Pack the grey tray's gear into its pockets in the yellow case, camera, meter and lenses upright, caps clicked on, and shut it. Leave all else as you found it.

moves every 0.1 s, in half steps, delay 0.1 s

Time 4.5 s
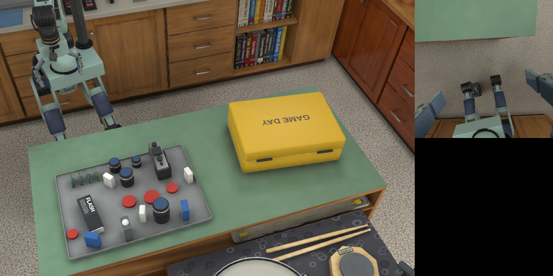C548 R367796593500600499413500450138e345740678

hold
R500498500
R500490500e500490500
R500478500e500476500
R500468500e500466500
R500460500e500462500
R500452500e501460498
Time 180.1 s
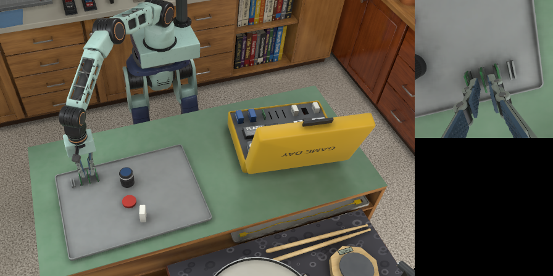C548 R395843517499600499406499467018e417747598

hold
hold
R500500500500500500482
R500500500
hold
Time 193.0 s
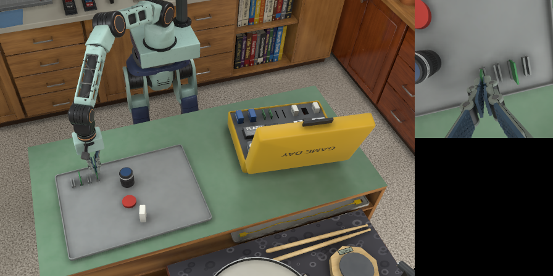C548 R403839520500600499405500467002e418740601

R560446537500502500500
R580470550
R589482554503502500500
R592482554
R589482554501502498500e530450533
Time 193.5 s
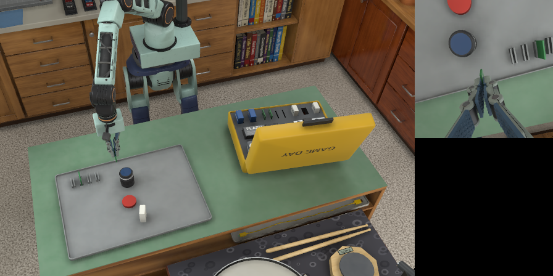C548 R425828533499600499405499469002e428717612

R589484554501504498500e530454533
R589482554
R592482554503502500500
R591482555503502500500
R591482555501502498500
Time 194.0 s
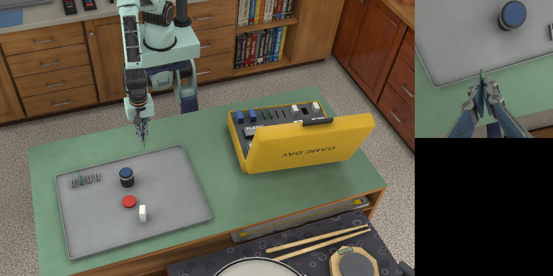C548 R448824547500600499404499471002e436707619

R590484553501502498500
R592484551501502498500
R596486549501502498500
R597486547503504500500
R595488543
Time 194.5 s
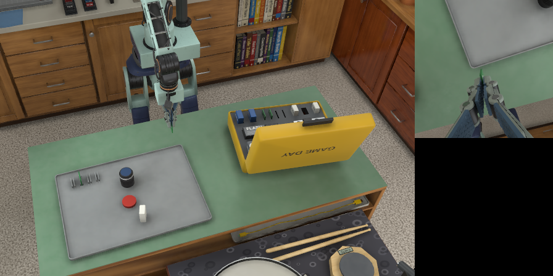C548 R474819561500600499404500473002e448699628

R597490540501502498500e530492513
R598492539e530496507
R600492537500502500500e535498504
R604494535
R603496532500502500500
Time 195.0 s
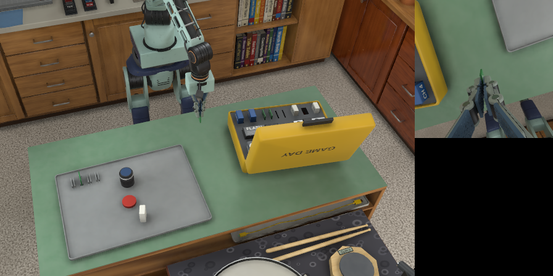C548 R504816573500600500403500476002e460697630

R603498529501504498500
R604498525
R602498524
R604500525498502499500
R606500525
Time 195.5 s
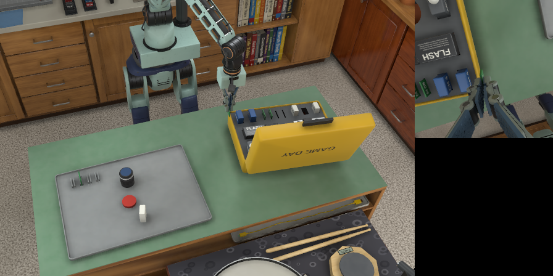C548 R533816580500600500402500478002e474702627

R606500522498502499500
R605500523501502498500
R606500525501504498500e557536488
R604500525e559538492
R602504524498502499500e564542495
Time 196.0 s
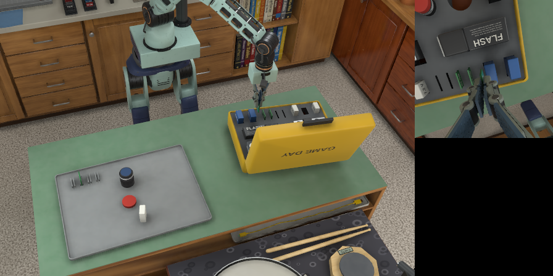C548 R562816586500600501402500481002e491711624

R593520522
R577540517
R544546508500502497500
R516540502
R500522500
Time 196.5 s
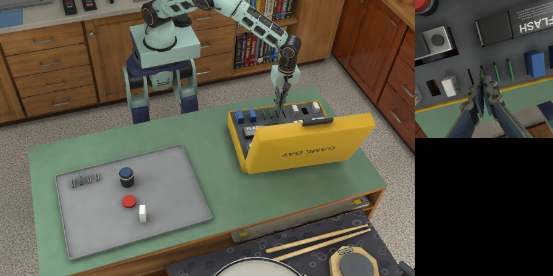C548 R579825590501600500402501482002e504722622

hold
hold
hold
R500504500499498502500
R500510500
R500518500
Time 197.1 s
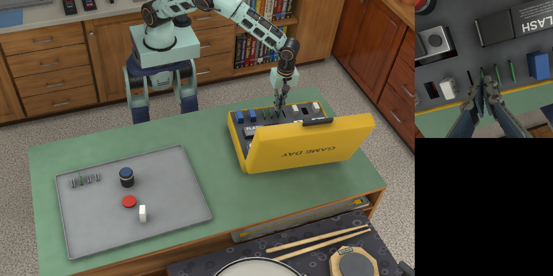C548 R579826590500600500402500481002e504723622

R498522499
R498522499
R500520500
R500512500
hold
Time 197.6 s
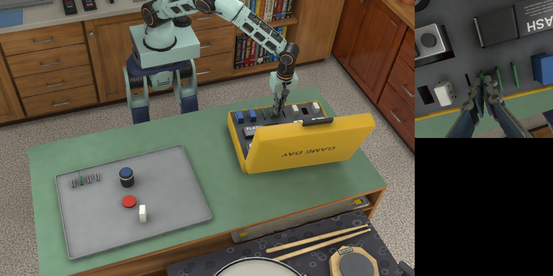C548 R579832590500600500402500481002e505725621

hold
R500500500500500500510
R500500500500500500508
hold
hold
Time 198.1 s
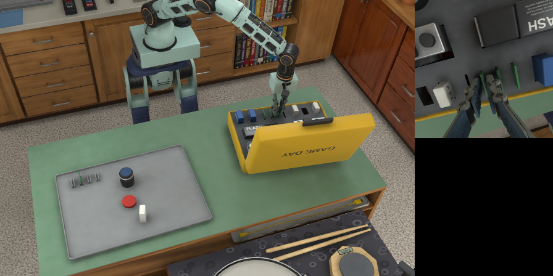C548 R579832590500600500402500481014e505725621

R500498500
R500482500
R497464498
R483446490
R463442480500500500504
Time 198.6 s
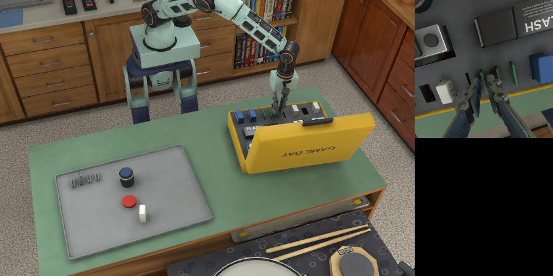C548 R578828590501600500402500481014e504723622

R437464468
R414490455500498500500
R406504449e438474483
R404506451498498499500e439476484
R408506453e444480491
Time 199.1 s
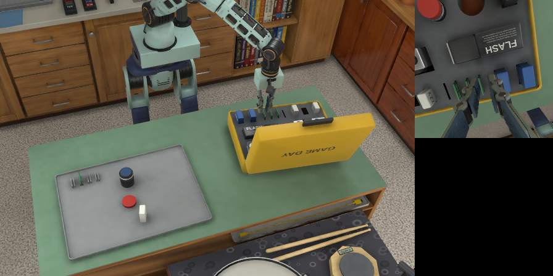C548 R557821579501600499402501480018e487712621

R403504453499498502500e446482492
R405504454499496502500
R406504455
R405506457
R402506457499498502500
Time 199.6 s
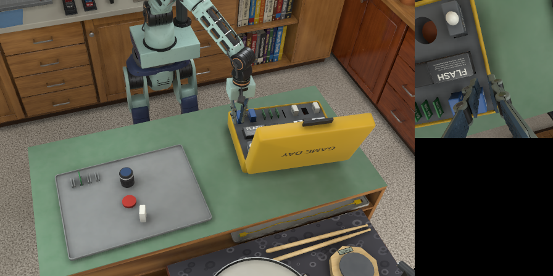C548 R533822568501600497403501478018e475708619

R401506459
R403504460498498499500
R403504463498498499500
R402504464e449498494
R402506464499498502500e448502493
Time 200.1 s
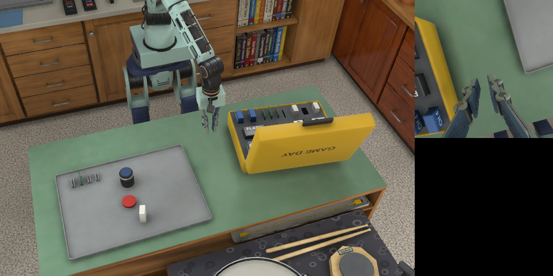C548 R503823555502600496403501476018e459706618

R400506463
R400506463498498499500
R402506464498498499500
R399506465499498502500
R402504467499498502500
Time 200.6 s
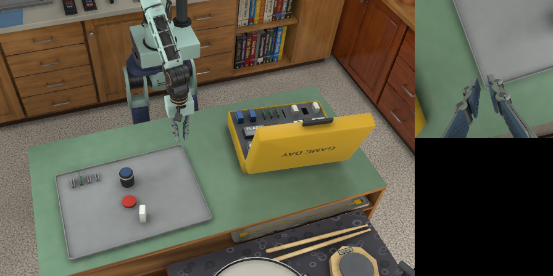C548 R476825545502600495403501474018e446708617

R401504466497498500500
R402506464497498500500
R400506463
R399506465500498500500
R399506465498496499500e448528489
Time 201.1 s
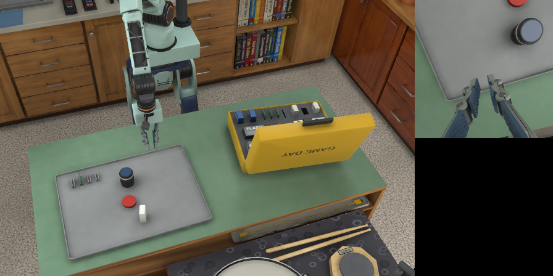C548 R448826536502600494404500472018e433713614

R402506464e448530489
R402506464497498500500e454532488
R402506464e457536488
R401506466499498502500e460540487
R402506464497498500500e462546484
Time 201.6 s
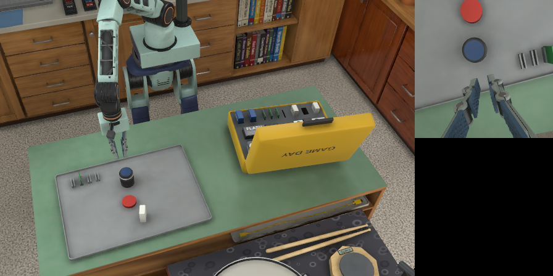C548 R420828526503600493405501470018e420723610

R402506464497498500500e463552482
R402506464e466558482
R406510465496498502500e468562479
R414516468
R443524480499498502500
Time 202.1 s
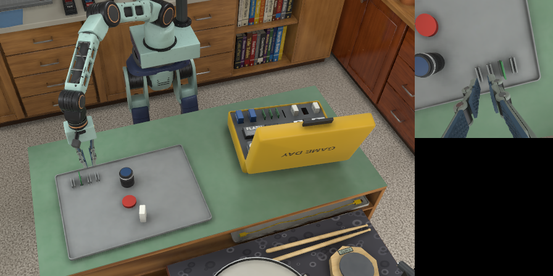C548 R393830517503600491405500468018e411740605

R473530490
R494520495
hold
R500500500
hold
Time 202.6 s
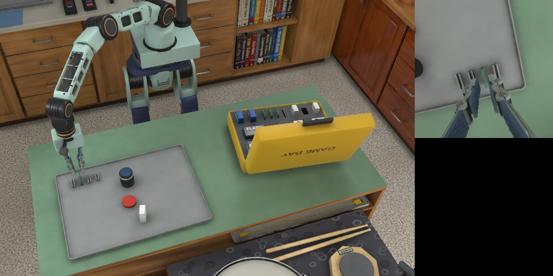C548 R388834515503600491406500467018e410746603

hold
hold
R502510501
R502520501
R500532500
R500538500
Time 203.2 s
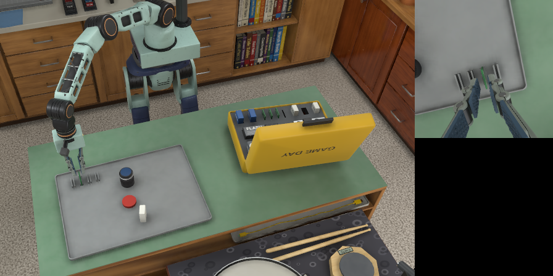C548 R388838515503600491406499467018e410747603

R500534500
R500524500
R500512500
hold
hold
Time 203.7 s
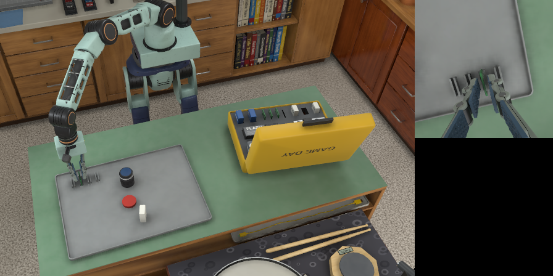C548 R388844515503600491406500467018e409750602

R500500500498502499482
hold
R500498500500500500500
hold
hold
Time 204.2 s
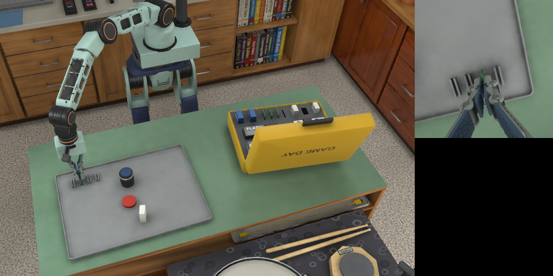C548 R388844515503600491405500468003e409749602

hold
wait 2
R500484500
R503462500
R516442509
R536434522
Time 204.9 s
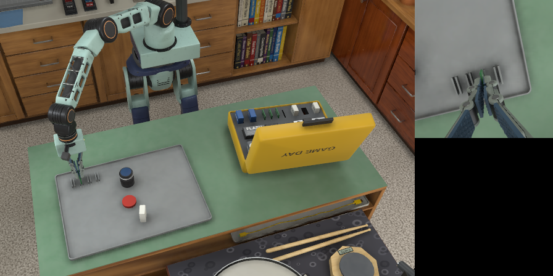C548 R388839515503600490405500468002e410744604

R562446537500502500500
R582470547
R590484553503502500500
R592484554e529434534
R590484553501502498500
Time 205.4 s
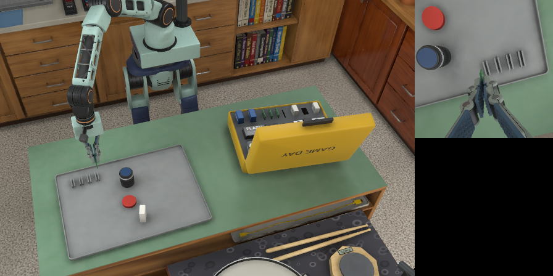C548 R406829525502599490405499469002e416725612

R589484551501502498500
R592484551501502498500
R593484552
R593484552503502500500
R590484550503502500500
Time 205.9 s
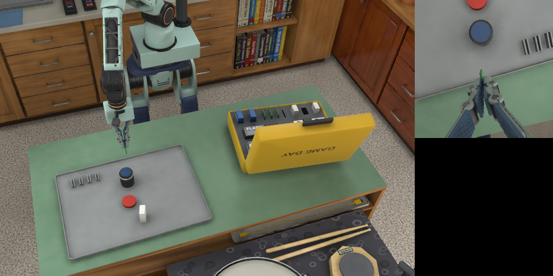C548 R434824541502599490404499471002e429707623

R592486551501502498500
R590484553501502498500
R589484551501502498500e534474528
R591486548501502498500
R595488546
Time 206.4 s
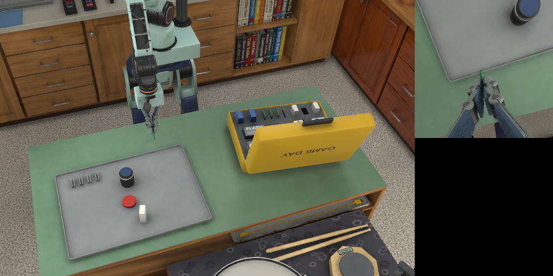C548 R460820555502599490404500473002e441698631

R595488543503502500500
R596490542
R599490541501502498500
R598492539500502500500
R600494537500502500500
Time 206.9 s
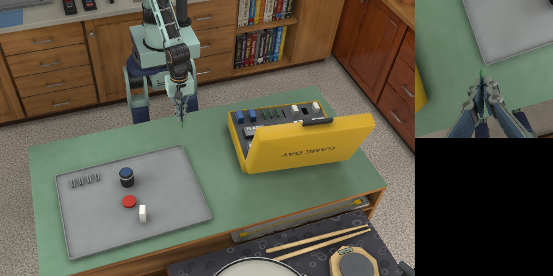C548 R484817566502600491403500475002e451695635

R598496533
R602494531501502498500e532506491
R603496529
R604498525500502500500
R604500525498502499500
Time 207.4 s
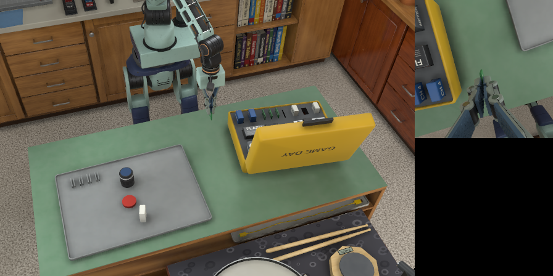C548 R515816576502600491403500477002e464697633

R604500525500502497500
R604500525500502497500
R604500525
R604500525500502500500
R604500525
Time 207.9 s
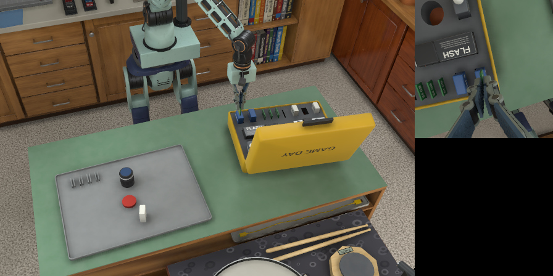C548 R541816582502600491402500478002e476701629

R604500525500502497500e558534486
R604500525500502497500e558538489
R602500524498502499500e565542493
R602504524498502499500
R590520523
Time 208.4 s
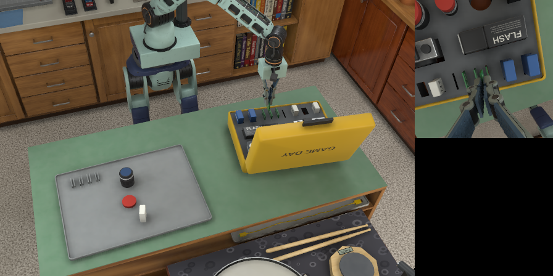C548 R569815589502600491402500481002e494712626

R574538518
R544546511
R516542502
R498522499
R497506500
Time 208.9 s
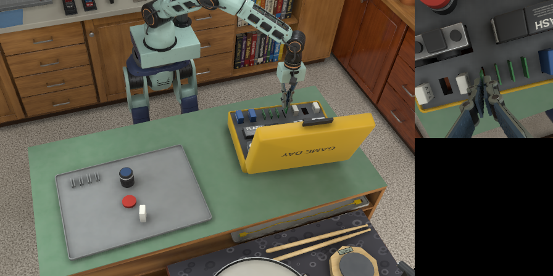C548 R586825592502600491402501481002e507723625

R500500500
hold
hold
hold
R500504500500502500500
R500512500
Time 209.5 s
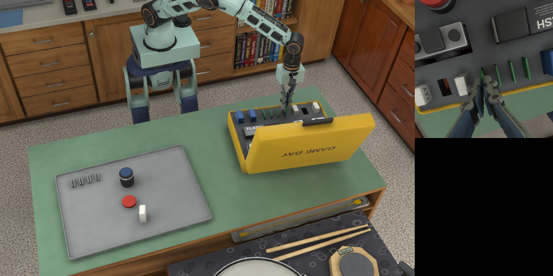C548 R586826592503600491402501482002e507723625

R500518500
R500520500
R500522500
R500520500
R500512500
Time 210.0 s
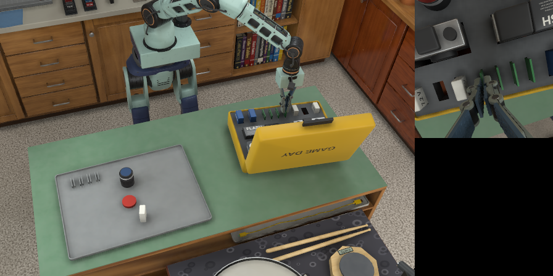C548 R586830592503600491402501482002e508725625

R500504500
hold
hold
R500500500502500501510
R500500500502500501508
hold
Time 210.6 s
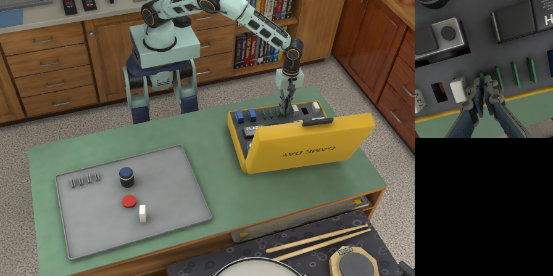C548 R586832592502600492402501482008e509726624

hold
R500490500
R500472500
R490454493
R472442481497502500500
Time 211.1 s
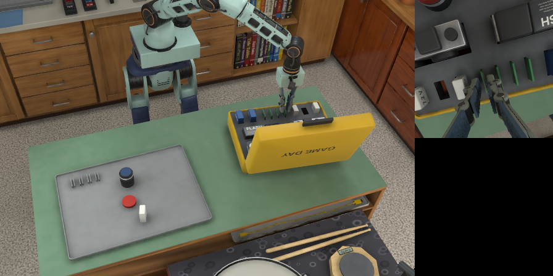C548 R585826592502600491402501482014e507723625

R449452464497502500540
R427480451500502500540e446470482
R416502442500502500540e442476474
R411508439500502500538
R410506440
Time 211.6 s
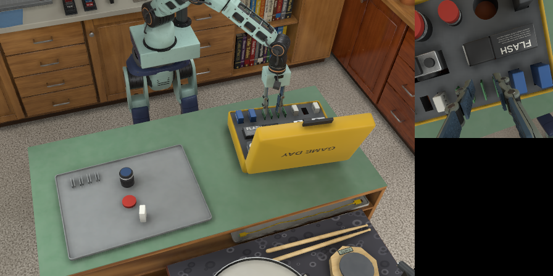C548 R565821579503599490401501484052e493714622

R410506440499502502500
R413508440
R411508439497502500500
R410506440
R412506441500502500500
